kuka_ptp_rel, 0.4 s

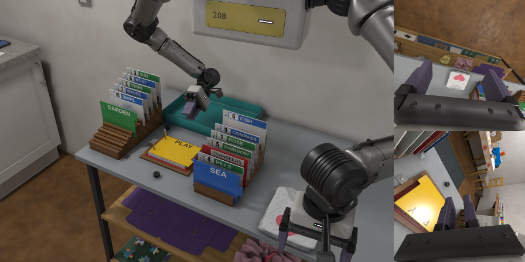R joints -39 40 -77 94 -98 -89 55, -66 -230 184, 91 -7 -42, 38 -29 88, 18. L joints 50 45 -56 95 63 -95 41, 536 289 387, 0 0 -100, 0 -100 0, 94. Torso joints 653. Base. Camera 1016 275 943, -75 -33 -57, -40 92 0

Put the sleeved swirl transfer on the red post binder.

R: PTP_REL {A1 -2.47, A2 12.31, A3 0.52, A4 14.34, A5 11.76, A6 8.45, A7 -5.93}
